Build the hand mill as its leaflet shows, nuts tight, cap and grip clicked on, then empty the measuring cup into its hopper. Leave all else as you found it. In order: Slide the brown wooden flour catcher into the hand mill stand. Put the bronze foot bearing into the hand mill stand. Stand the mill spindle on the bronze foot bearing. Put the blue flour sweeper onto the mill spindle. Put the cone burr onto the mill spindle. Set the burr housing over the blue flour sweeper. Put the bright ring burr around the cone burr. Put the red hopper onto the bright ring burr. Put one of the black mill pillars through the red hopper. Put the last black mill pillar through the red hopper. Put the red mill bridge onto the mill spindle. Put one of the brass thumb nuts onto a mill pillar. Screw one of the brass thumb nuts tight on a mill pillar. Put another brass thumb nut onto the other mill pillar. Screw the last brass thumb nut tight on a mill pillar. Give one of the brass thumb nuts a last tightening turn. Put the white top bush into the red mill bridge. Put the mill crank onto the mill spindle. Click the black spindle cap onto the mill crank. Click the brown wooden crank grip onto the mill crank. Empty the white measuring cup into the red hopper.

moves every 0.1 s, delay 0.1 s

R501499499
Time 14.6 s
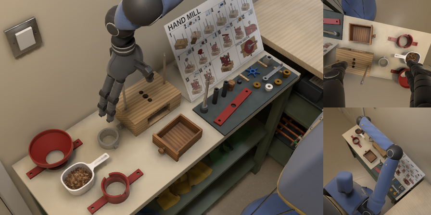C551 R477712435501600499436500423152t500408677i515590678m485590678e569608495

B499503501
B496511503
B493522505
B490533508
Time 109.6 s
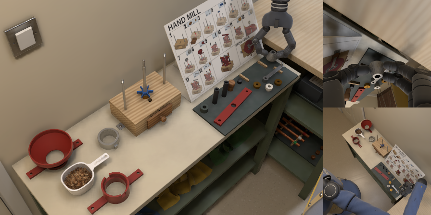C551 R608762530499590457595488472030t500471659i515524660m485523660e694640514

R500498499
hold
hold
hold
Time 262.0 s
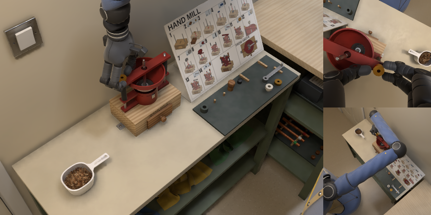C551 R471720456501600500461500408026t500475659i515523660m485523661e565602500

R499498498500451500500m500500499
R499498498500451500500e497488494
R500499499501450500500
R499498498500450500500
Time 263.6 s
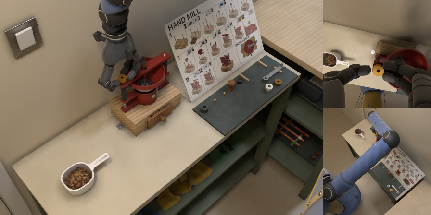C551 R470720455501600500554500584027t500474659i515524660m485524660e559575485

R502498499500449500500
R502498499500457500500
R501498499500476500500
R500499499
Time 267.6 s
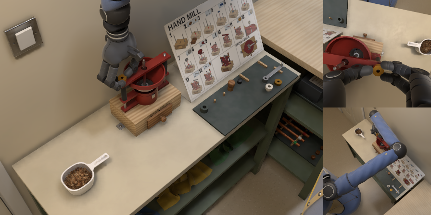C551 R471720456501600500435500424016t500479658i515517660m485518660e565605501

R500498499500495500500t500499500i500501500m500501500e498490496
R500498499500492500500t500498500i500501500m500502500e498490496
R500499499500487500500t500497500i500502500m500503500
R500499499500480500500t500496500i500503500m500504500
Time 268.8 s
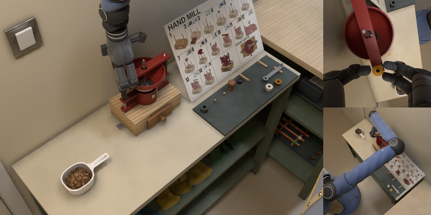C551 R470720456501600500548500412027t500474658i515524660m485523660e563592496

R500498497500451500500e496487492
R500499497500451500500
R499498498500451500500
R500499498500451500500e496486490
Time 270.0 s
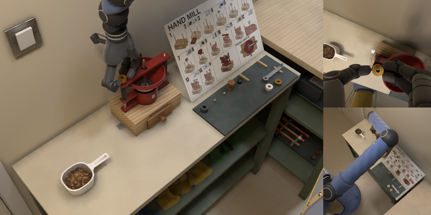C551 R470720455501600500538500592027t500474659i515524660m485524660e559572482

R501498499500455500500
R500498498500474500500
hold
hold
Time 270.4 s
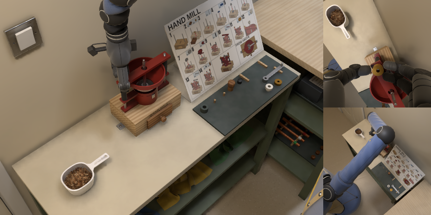C551 R471720455501600500478500598027t500474659i515524660m485524660e557566477

hold
hold
R501498498500501500500t500505500i500495500m500495500
R501498498500502500500e501509507
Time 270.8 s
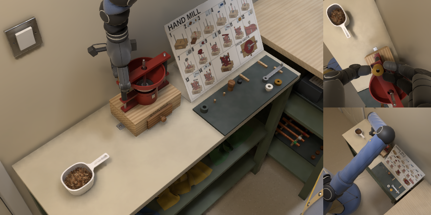C551 R471720455501600500478500597027t500474659i515524660m485524660e557566477

R500498499500503500500t500505500i500495500m500495500e501510508
R500499499500505500500t500503500i500500499m500495500
R500499499500507500500t500500499i500499499m500499499
R500499499500509500500t500503497i500496498m500497498
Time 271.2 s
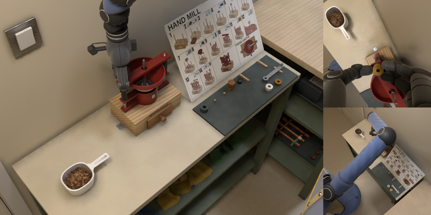C551 R471720455501600500484501599019t500479659i515521660m485519661e558568479

R500499499501514500500t500504497i500494498m500496497
R500499498501520500500t500504498i500496499
R499498498500533500500t500504498i500497499
R499498499500545501500t500505497i500496498m500496498
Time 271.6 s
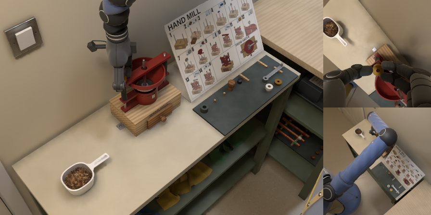C551 R471720455501600500509500600018t500479658i515519660m485519659e559570481

R499499499500550501500t500506497i500495498m500495498e502519514
R499498499500551500500
R499498499500551500500t500508497i500494498m500494498
R499499500500551500500i500493498
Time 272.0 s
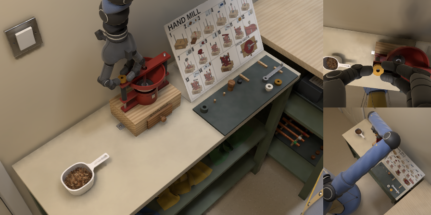C551 R470720455500600500574500567017t500479658i515519660m485518659e560577487

R500499500500551500500m500493498e501519510
R500498500500551500500
R500499500500551500500
R500499500500549500500e501517508
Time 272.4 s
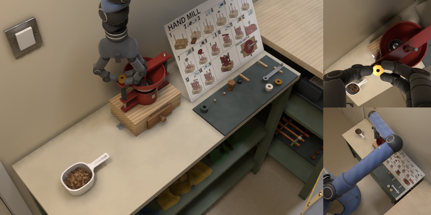C551 R470720455500600500600500496016t500479658i515518660m485518660e562585492

R501499500501548500500
R501499500501549500500
R501499500500549500500e502517508
R502499500500548500500
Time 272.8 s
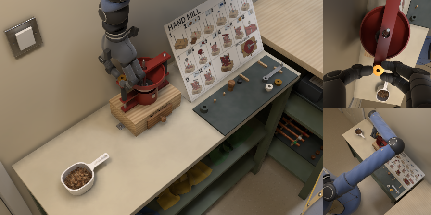C551 R470720456500600500572500430016t500480658i515518660m485518660e563592495

R502499500500548500500
R502499499500549500500e501515506
R502499499500549500500
R502499499500549500500
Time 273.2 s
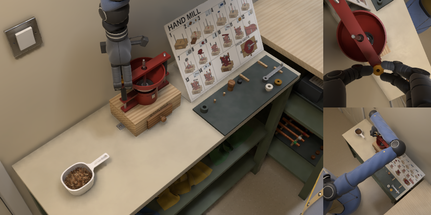C551 R470720456501600500507500400016t500480658i515518660m485518660e564598498

R502499499500548500500e501514505
R502499498501548500500
R502499498501534500500
R501499499500515500500
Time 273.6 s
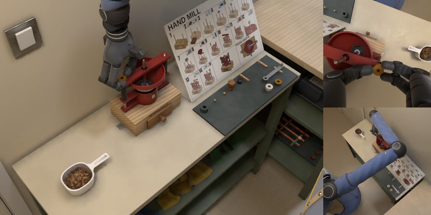C551 R471720456501600500441500420016t500480658i515518660m485518660e565603500

hold
hold
R501499498500498500500t500505498i500495498m500495498e499495498
R501499498500497500500t500501500i500499500m500499500e500489497
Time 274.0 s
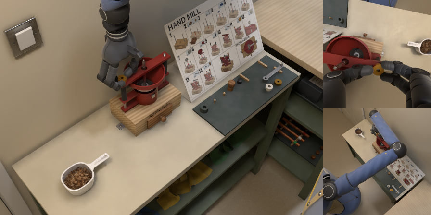C551 R471720456501600500435500424016t500480658i515519660m485518660e565604501

R501498499501495500500t500499500i500501500m500501500e499489496
R501499499501492500500t500498500i500502500m500502500e498491496
R501499499500486500500t500496500i500503500m500503500
R500499499500479500500t500496500i500504500m500504500
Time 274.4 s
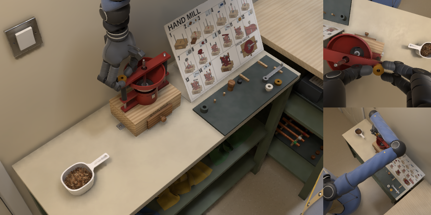C551 R471720456501600500442501418021t500478659i515521661m485520661e564599499

R500499498500467500500e498492496
R499498498500457500500i500502499
R499498498500454500500e498487494
R500498498500456500500e498495497
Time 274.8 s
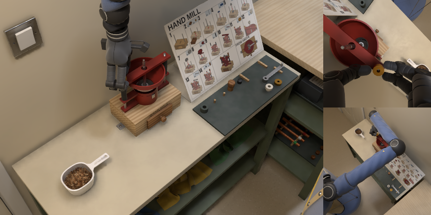C551 R471720456501600500491500400027t500474659i515524660m485524661e564595497

R500498498500457500500
R499499499500455500500i500499500
R499499499500452500500
R499498498500451500500e496487492
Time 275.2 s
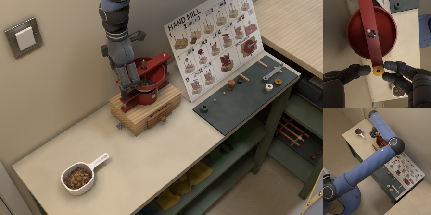C551 R470720456501600500555500417028t500474659i515524660m485524661e563592496

R500498497500451500500
R500498497500451500500
R501499498500450500500e496486490
R500499498500451500500
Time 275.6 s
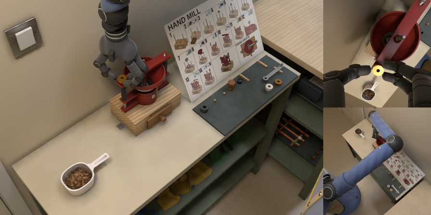C551 R470720456501600500597499476027t500474659i515524660m485524661e562586492

R500497497500451500500
R501498497500451500500e496485489
R501498498500450500500
R501498498500449500500
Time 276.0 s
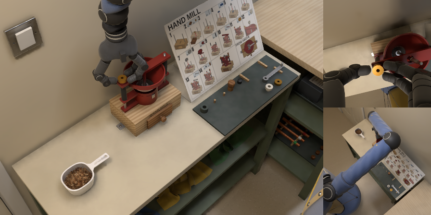C551 R470720455501600500588499548027t500474659i515524660m485524661e560578487

R501498498500448500500
R501499498500449500500e494485486
R501498498500449500500
R502498498500449500500
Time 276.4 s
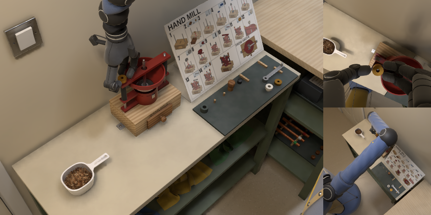C551 R470720455501600500529500596027t500474659i515524660m485524661e558571481

R501498498500455500500
R501499499500474500500
hold
hold
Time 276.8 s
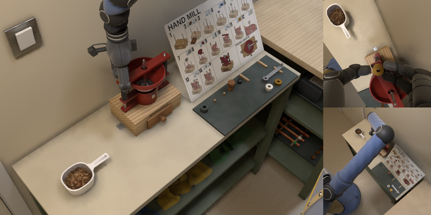C551 R471720455501600500477500597027t500474659i515524660m485524661e557565476

Rt500502500i500498500m500498499
R500498498500502500500t500505500i500495500m500494499e500508506
R500498498500504500500t500505500
R500499499500505500500t500504500i500495500m500495500
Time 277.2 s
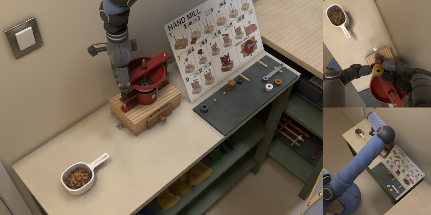C551 R471720455500600500479500598021t500477659i515521660m485521660e557566477

R501499499500506500500t500498500i500495500m500501500
R501499499500509500500t500501498i500498499m500498499
R500499498500514500500t500505497i500497498m500496498
R500499498500521500500t500507497m500495498
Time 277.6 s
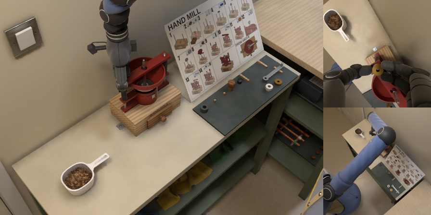C551 R471720455500600500491500600019t500477658i515518660m485519660e558567478

R500499499500533500500t500505498
R500499499501544500500t500506498i500495498m500494498
R500499499501550500500t500507497m500493497e502518513
R500499499500551500500i500494497
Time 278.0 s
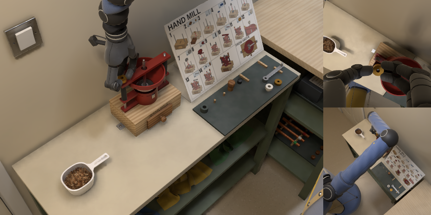C551 R470720455501600500544500590017t500479658i515518660m485519660e559573483

R500499499500551500500m500493497
R500499499501551500500e502519512
R500498499501551501500t500507497
R500498499500551500500e502518510
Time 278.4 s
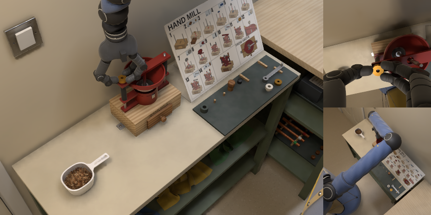C551 R470720455501600500594500534016t500479658i515517659m485518660e561580488

R501499500500551500500
R501499499501551500500
R501498499501551500500e501517509
R501498499500550500500
